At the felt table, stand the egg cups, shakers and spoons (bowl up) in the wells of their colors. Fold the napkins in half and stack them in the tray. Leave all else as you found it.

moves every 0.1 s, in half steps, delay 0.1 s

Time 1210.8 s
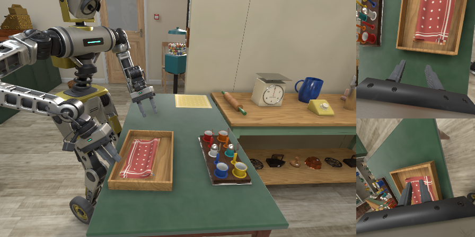C527 R449609382554584495416554508020e351542383 L469607472536588468408540507051e434598548

L552494577510494513508
L550496576509494515500
L550498576510494513506
L552504575509496510500
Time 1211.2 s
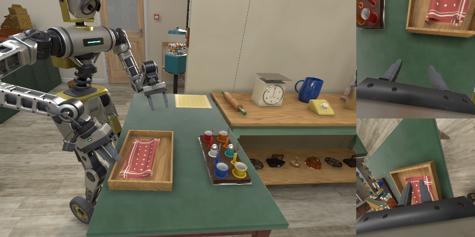C527 R449609382554584495416554508020e351542383 L478606486528593475405531506068e439596555

L555508574509496510505
L555514574507496509500
L556516572505496509505e528476556
L554518571505496509500e540462574
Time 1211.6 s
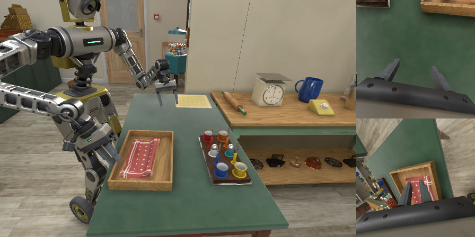C527 R449609382554584495416554508020e351542383 L491608504520596482402521504079e444593564

L557516570506496507504e545452578
L555518570506498507500e530458561
L556516572506498507505e518470538
L554516571505496509500
